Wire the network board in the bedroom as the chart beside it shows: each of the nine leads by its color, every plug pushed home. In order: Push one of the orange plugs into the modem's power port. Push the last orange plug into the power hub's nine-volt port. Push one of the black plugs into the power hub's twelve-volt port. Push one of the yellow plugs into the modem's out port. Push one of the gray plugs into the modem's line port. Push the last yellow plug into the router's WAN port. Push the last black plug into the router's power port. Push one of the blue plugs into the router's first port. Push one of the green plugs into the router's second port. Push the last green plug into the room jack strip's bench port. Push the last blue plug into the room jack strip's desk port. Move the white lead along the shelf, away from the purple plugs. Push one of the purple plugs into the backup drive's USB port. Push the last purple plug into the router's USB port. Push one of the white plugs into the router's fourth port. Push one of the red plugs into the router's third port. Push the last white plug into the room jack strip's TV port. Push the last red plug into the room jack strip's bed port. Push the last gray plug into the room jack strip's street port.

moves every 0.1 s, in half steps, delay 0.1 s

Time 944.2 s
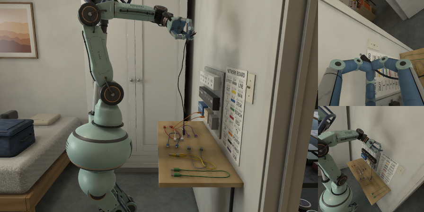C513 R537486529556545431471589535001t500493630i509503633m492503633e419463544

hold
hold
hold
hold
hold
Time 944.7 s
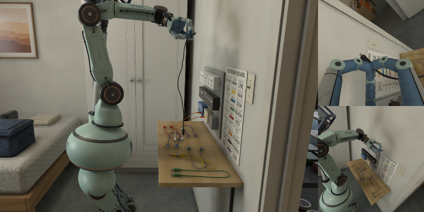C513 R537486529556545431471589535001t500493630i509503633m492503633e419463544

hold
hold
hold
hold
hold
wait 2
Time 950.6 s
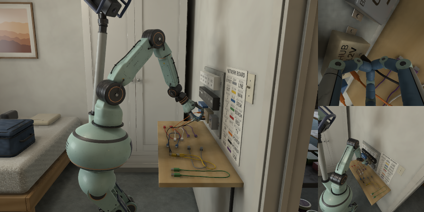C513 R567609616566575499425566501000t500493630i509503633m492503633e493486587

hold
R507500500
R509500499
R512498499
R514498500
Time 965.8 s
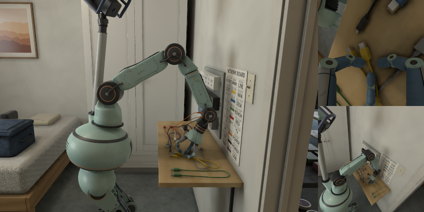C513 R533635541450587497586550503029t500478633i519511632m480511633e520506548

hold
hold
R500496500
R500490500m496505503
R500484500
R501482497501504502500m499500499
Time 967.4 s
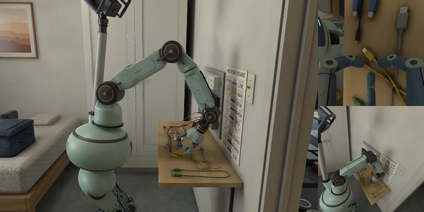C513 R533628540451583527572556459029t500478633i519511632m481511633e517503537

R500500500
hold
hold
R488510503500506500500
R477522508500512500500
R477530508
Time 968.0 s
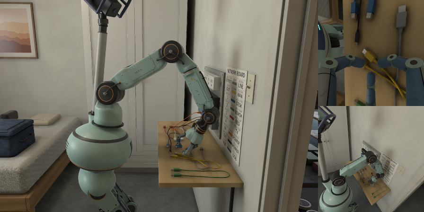C513 R532629540452583529570556456029t500478633i519511632m481511633e517503536

R486534507
R492528506
R497518502
R498510501
hold
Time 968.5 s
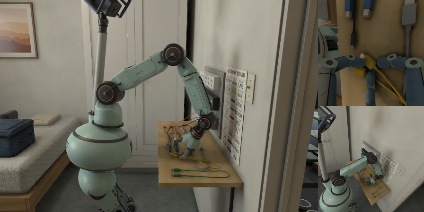C513 R529635541453583530569556455028t500478633i519511632m481510632e519507536

Rm500502501
Ri500501501
hold
Rm500503501
Rt500505500i496499501m504500501
R500506500m504499501
Rt500505500i496498501
R503508501t500504500i496499500m504499500
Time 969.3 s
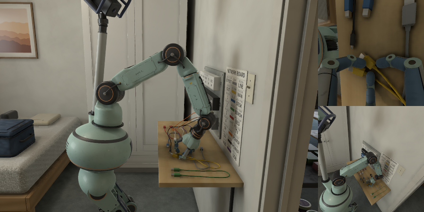C513 R529636541453583530570555454022t500482633i517509632m483508632e519507536

R503508501t500504500i495499500m505499500
R502508499t500501500i495499500m505500501
Rt500499500i495499500m504500501
R502510499i495499500m504500501
R502508499i500502500m505499501
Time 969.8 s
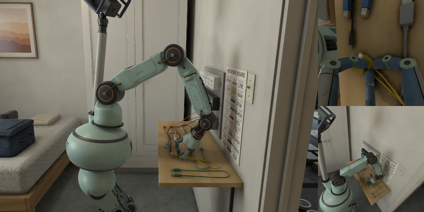C513 R530636541453583530570556455013t500483633i513505633m488505632e519507536

Ri500503500
Rt500505498i494499497m505500497
R498502501
R498496501
R498482501i494499497m505500498
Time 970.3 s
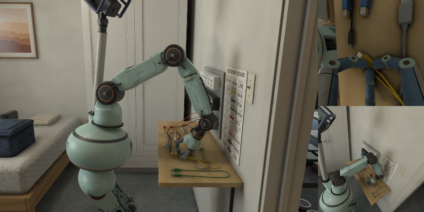C513 R530636541453583530570556455010t500484632i512504632m490503632e519508535

R500468500t500502499i495499497m504499498
R500460500t500502499i494498497m505498497
R500458500t500503499m506498497
R500468500i493497496m507498496
R500480500t500503499i492497496m508497496
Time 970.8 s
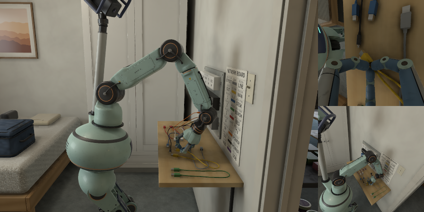C513 R530628541453583530570556455004t500488630i509503631m492503631e516502536

R500490500t500503499i491497495m509497495
Rt500503499i490497494m510497494
Rt500504498i489496493m511497493
Rt500504498i488496492m512496492
R500496500500498500500t500505497m513496491
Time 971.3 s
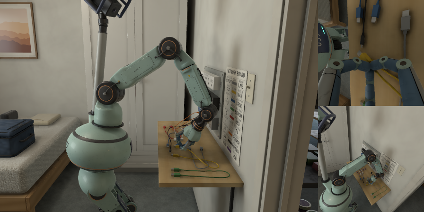C513 R530625541453583530569556455001t500491630i508502632m492502632e514500537

R497476495501488497500i487495490m514495490
R493450493499472496500t500506497i486494490
R489420488497454495500t500506496i485494489m515494489
R489398483494442494500t500507496i484494488m516494488
R492388484493436497500t500508495i484493487m517493487
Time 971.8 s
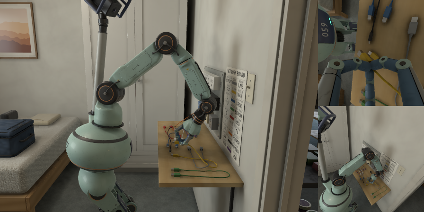C513 R529615539451585520579553469001t500491630i508502633m492502633e509492540

R496386483493436500500i483493486m517493486
R503386483489434502500t500509494i482492485m518492485
R506386484489434505500
R512388485488436508500t500510493i481492483m519492483
R516386485487436509500
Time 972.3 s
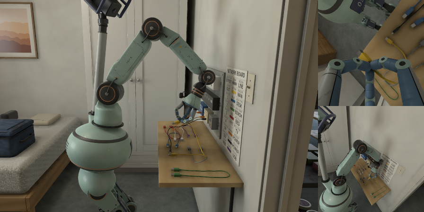C513 R528585533451586484584552515001t500491631i508502633m492502633e492476550

R519384485485436510500
R520382487485438510500
R523382487482438509500
R526382488482438509500
R527380490481438510500
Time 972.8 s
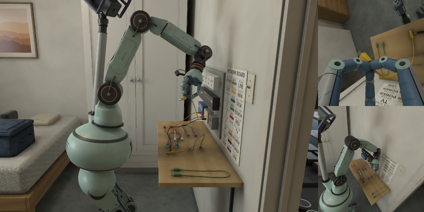C513 R534553528465578448560561552000t500492631i508502633m492502633e476468556

R525378491479440512500
R525380491479442512500
R525380491479442509500
R522388493478448507500
R520398494478452507500
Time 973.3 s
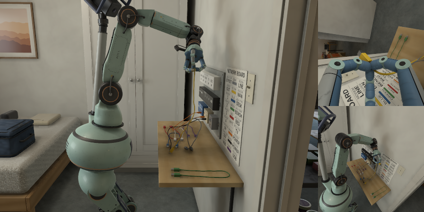C513 R542520525495565424520575563000t500492631i508502633m492502633e461463556

R519408497481458508500
R517416496481462508500
R515430497482468505500
R511440498485474503500
R509452499488478503500
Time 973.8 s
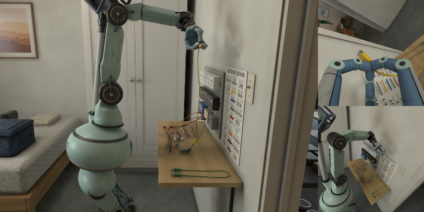C513 R547496524521552417492585552000t500492631i508502633m492502633e449461554

R507460500489482502500
R507472500491488501500
R504480499494492502500
R502490499
hold
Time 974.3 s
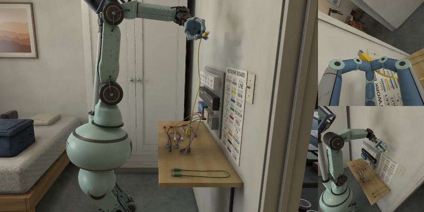C513 R549486523532546417483589542000t500492631i508502633m492502633e445460553

R500500500499500498500
hold
hold
hold
hold
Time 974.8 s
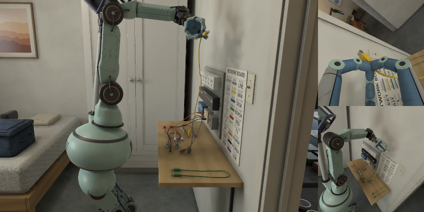C513 R549486523533545417483589542000t500492631i508502633m492502633e444460553

hold
hold
R492496484
R482492466
R471488445
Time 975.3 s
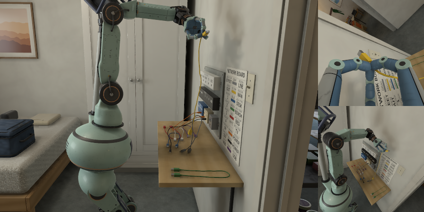C513 R549485522533545417483589542000t500492631i508502633m492502633e444460553

R465484437
R467484440
R473486448
R481490464
R487494477
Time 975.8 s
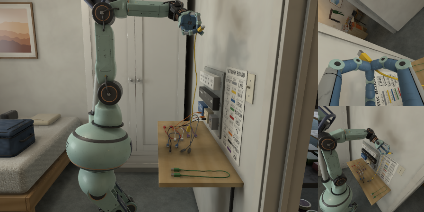C513 R541482507533545417483589542000t500492631i508502633m492502633e434460554

R492498488
hold
hold
hold
hold
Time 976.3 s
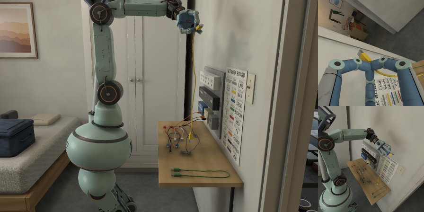C513 R539481504533545417483589542000t500492631i508502633m492502633e432460554

hold
hold
hold
hold
hold
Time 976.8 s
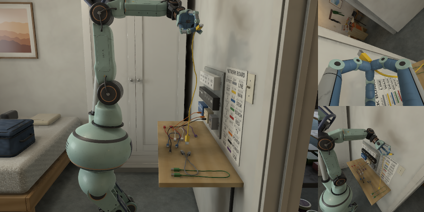C513 R539481504533545417483589542000t500492631i508502633m492502633e432460554

hold
hold
hold
hold
hold
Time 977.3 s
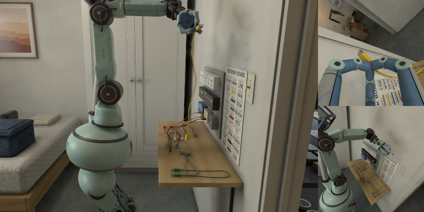C513 R539481504533545417483589542000t500492631i508502633m492502633e432460554

hold
hold
hold
hold
hold
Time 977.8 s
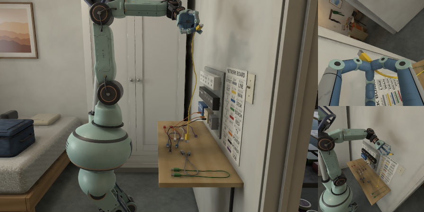C513 R539481504533545417483589542000t500492631i508502633m492502633e432460554

hold
hold
hold
hold
hold
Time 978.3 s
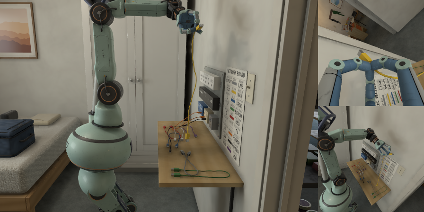C513 R539481504533545417483589542000t500492631i508502633m492502633e432460554

hold
hold
hold
hold
hold
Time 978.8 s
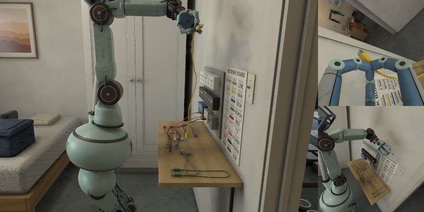C513 R539481504533545417483589542000t500492631i508502633m492502633e432460554

hold
hold
hold
hold
hold
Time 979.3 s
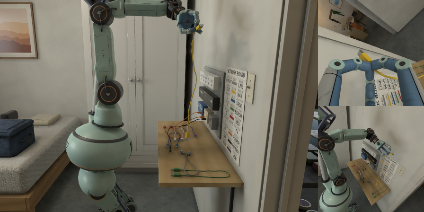C513 R539481504533545417483589542000t500492631i508502633m492502633e432460554

hold
hold
hold
hold
hold
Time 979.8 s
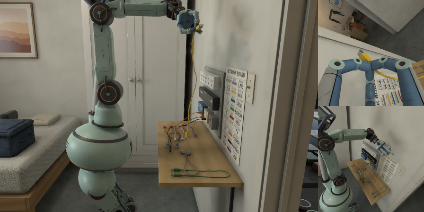C513 R539481504533545417483589542000t500492631i508502633m492502633e432460554

hold
hold
hold
hold
hold
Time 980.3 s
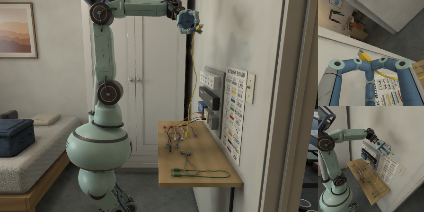C513 R539481504533545417483589542000t500492631i508502633m492502633e432460554

hold
hold
hold
hold
hold
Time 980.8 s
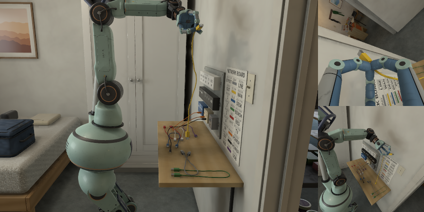C513 R539481504533545417483589542000t500492631i508502633m492502633e432460554

hold
hold
hold
hold
hold
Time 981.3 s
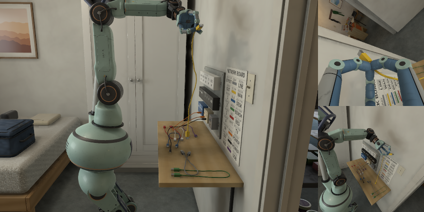C513 R539481504533545417483589542000t500492631i508502633m492502633e432460554

hold
hold
hold
hold
R502502506
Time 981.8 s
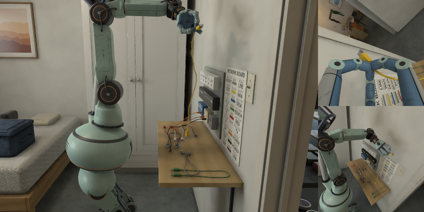C513 R539481504533545417483589542000t500492631i508502633m492502633e432460554

R505504516
R509510525
R510514534
R514518546
R515520555
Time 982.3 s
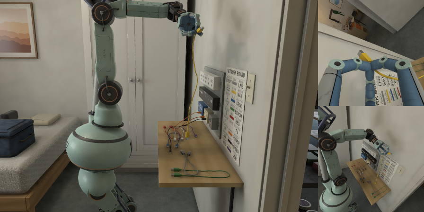C513 R541484510533545417483589542000t500492631i508502633m492502633e433460553

R520524566
R523530578
R526534590
R528536597
R530538600503500501500
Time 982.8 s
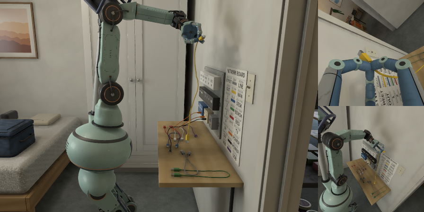C513 R547491531533544417483590541000t500492631i508502633m492502633e443460552

R530538600
R527536595
R524532583
R520528571
R519524562
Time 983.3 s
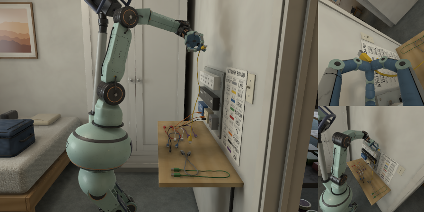C513 R554500556533545417483589542000t500492631i508502633m492502633e459463560

R516518549
R512516540
R507512529
R505506518
R503502508
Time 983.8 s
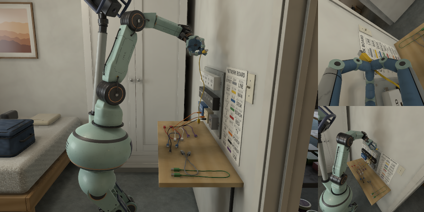C513 R557505568533545417483589542000t500492631i508502633m492502633e467466567

hold
hold
R500500500
hold
hold
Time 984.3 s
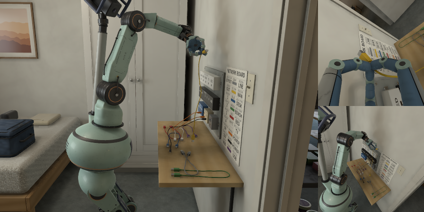C513 R558505568533545417483589542000t500492631i508502633m492502633e468466568

hold
R500528500
R498558504
R487582520
R472594540
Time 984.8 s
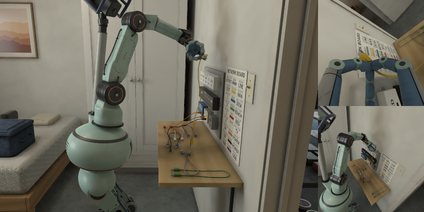C513 R557513569533545417483589542000t500492631i508502633m492502633e469467568

R456592560
R444586575
R442580579
R440580580
R443580581
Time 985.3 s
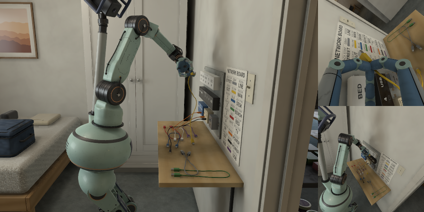C513 R544537587534544417484590541000t500492631i508502633m492502633e472470578

R447580583
R456582589
R468580593
R472582595
R472582595
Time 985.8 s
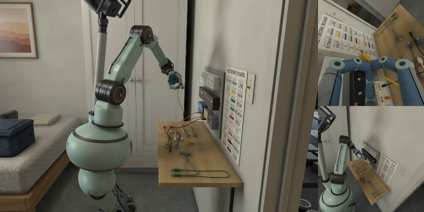C513 R532558610534544417484590541000t500492631i508502633m492502633e476480596

R474580594
R479578595504496502500
R509568593509478506500
R540552589516458509500
R559540586517444511500
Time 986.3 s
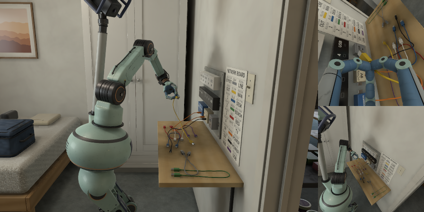C513 R529579636540548422477588542000t500492631i508502633m492502633e477499616

R569534589517436511500
R563530588514434510500
R551524588511434509500
R531518587511434509500
R517518584509432511500
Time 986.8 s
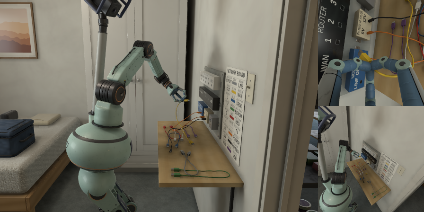C513 R545588660569561460447579530000t500492631i508502633m492502633e477500618

R517536566509434513500
R525558541507438517500
R540578510503450519500
R552584485501462516500
R554558481501478512500
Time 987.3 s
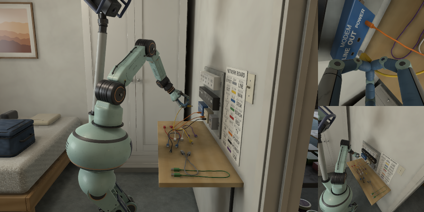C513 R552603672569572500428569501000t500492631i508502633m492502633e480498614

R550526489
R531506496501496502500
R511502498
hold
hold
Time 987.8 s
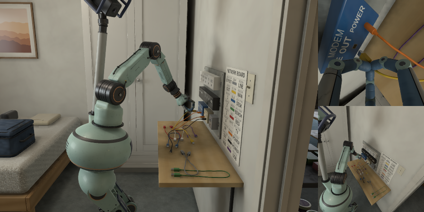C513 R560609670566575505425566495000t500492631i508502633m492502633e487502612

hold
hold
hold
hold
R503498501503504498500
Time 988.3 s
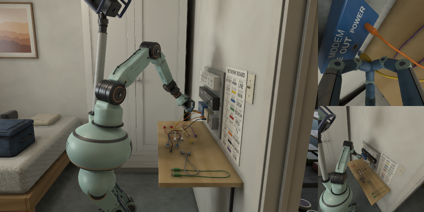C513 R560609670566575505425566495000t500492631i508502633m492502633e487502612

R507498500507506496500
R507500500508506494500
R506500498510506493500
R506498498510506493500
R507498500508506494500
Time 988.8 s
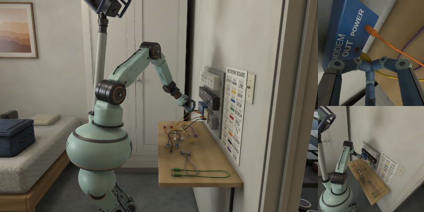C513 R562609670569572507428569504000t500492631i508502633m492502633e487502613

R507500500
R507500500502502499500
R507500500
R504500499
R504500499
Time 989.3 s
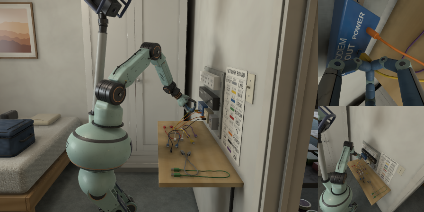C513 R564609670571570507430571508000t500492631i508502633m492502633e488503613

R506500501
R504500499
hold
hold
hold
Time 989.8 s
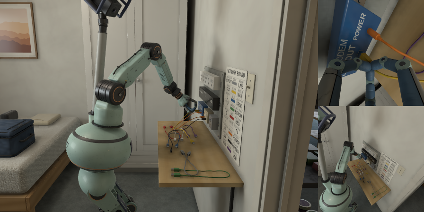C513 R565609670571570507430571508000t500492630i508502633m492502633e488503612

hold
R504500499
R507498500
R512498499
R514498500
R517500501
R517500501
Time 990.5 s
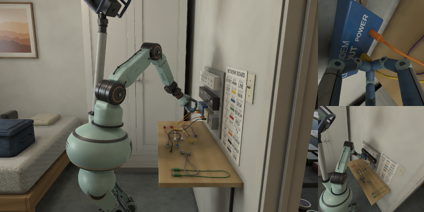C513 R566608670571570507430570508000t500492630i508503633m492503633e489503612

R519500500
R521500498
R521500498
hold
Rm520489484
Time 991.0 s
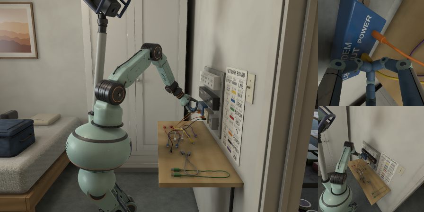C513 R568608670571570507429570508000t500493630i508504633m492504633e490504612

hold
R512500499i481489483
R504502499
R499502498
R494502499t500509493
